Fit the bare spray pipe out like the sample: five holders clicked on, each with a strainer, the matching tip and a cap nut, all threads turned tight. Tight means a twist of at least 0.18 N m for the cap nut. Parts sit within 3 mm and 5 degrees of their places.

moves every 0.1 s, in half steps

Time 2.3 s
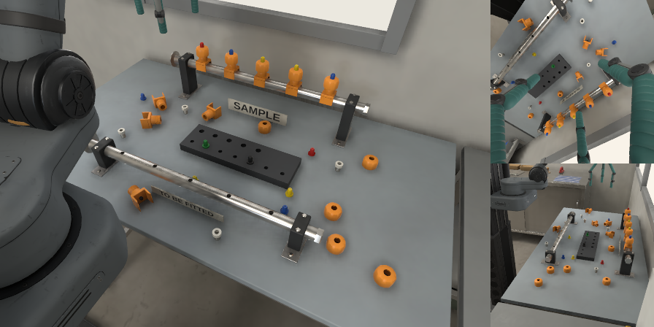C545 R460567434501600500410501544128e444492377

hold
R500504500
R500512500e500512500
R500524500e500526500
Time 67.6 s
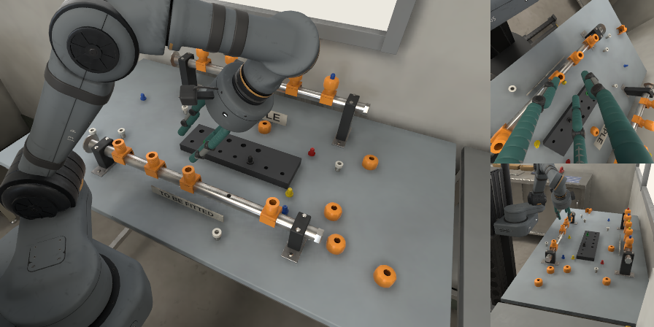C545 R477606373450583525426444538054e457538346

R512502510482500462500
R512502510482500462500
R510502511482502464500
R510502511482502464500
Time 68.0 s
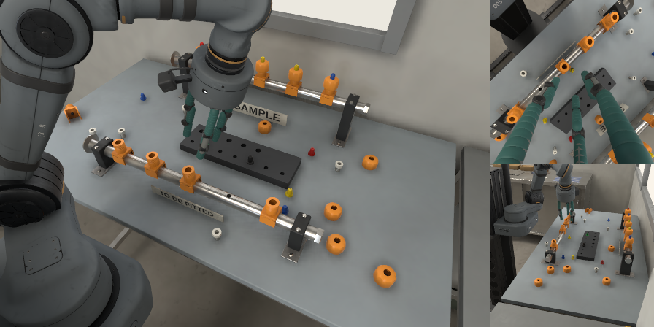C545 R480606376475596512415472544054e443534348

R509500509485500466500
R509500509488500472500
R507500505491500479500
R505500503494500487500
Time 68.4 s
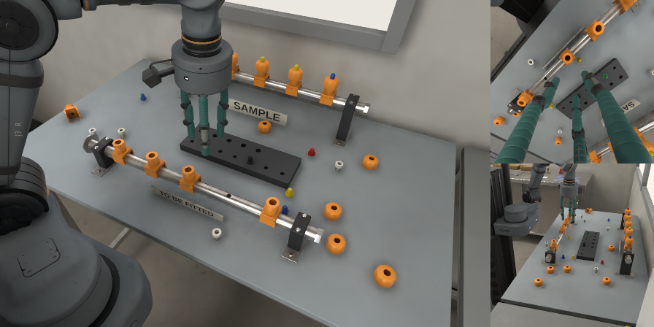C545 R482606377496600502411496546054e433533348

R502500502497500492500
R500500502497500496500
hold
hold
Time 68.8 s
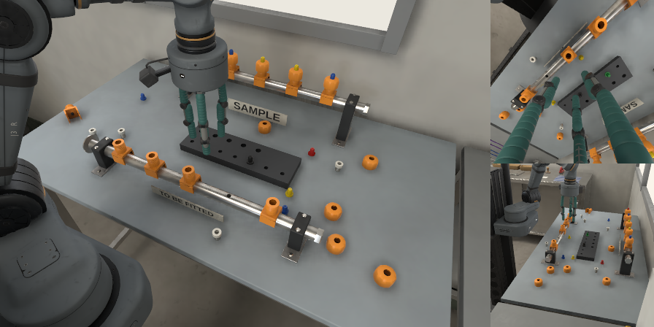C545 R482606378500600500411500546054e431533348

hold
B500503500
B500511500
B501523500
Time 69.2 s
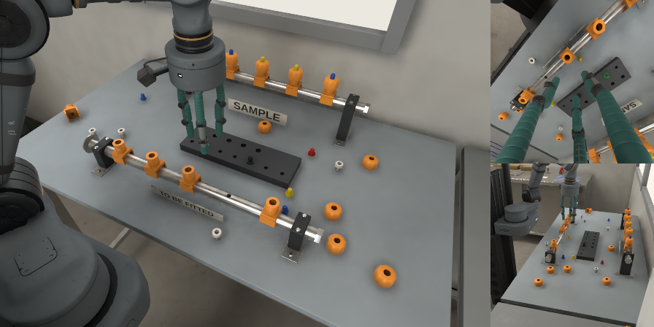C545 R480606379500600500411500546054e430533349

B501535500
B500545499
B501553499
B502559500
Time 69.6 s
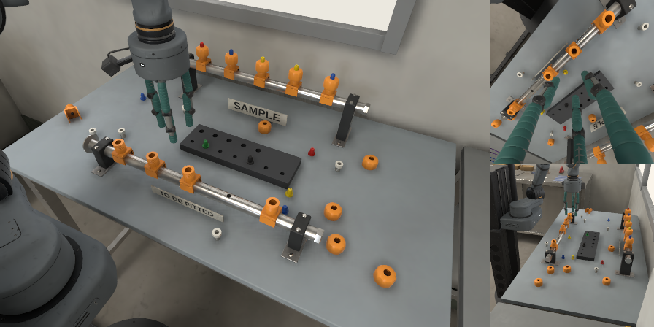C545 R461606388500600500411500546054e413533357

B501562500
B501563499
B501561499
B501557500
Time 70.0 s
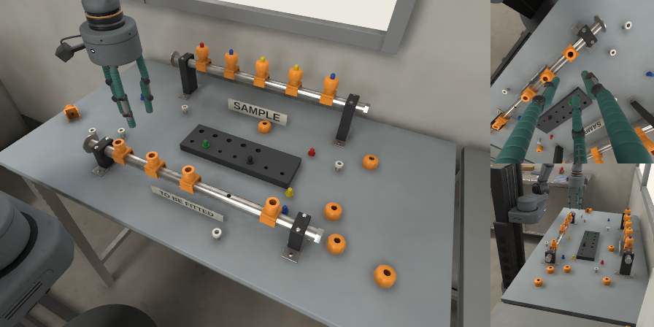C545 R436606401500600500411500546054e388533370

B501551500
B501543499
B501534499
B500523500
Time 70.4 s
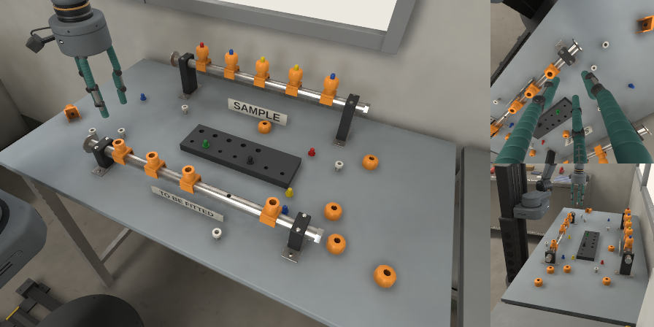C545 R420606410500600500411500546054e370533379

B500510500
hold
hold
hold
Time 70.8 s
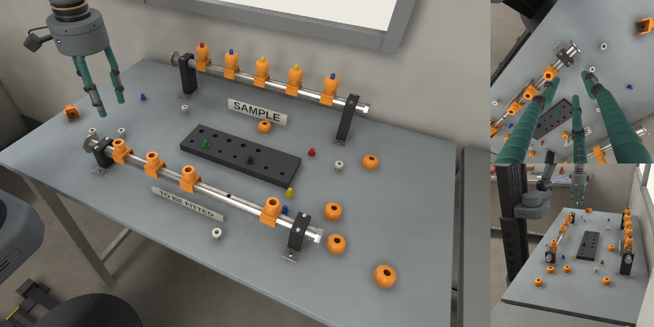C545 R420606410500600500411500546054e368533380

hold
hold
hold
R495510505500502500500
